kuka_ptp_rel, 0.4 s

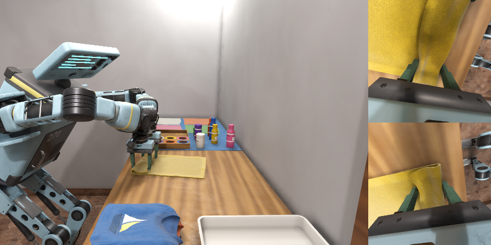R joints 139 21 -116 96 -76 66 -19, 521 -73 18, 0 5 -100, -100 2 0, 62. L joints 128 23 -102 95 94 -77 -20, 527 72 17, 0 -5 -100, -100 1 0, 56. Torso joints 305. Base. Camera 775 -1093 455, -6 97 -22, 100 7 2

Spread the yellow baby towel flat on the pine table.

R: PTP_REL {A1 0.15, A2 0.14, A3 -0.05, A4 0.80, A5 -0.22, A6 -0.14, A7 0.66}
R: GRIP(52.0)
L: PTP_REL {A1 0.05, A2 0.30, A3 0.00, A4 0.87, A5 -0.18, A6 0.03, A7 0.57}
L: GRIP(46.1)
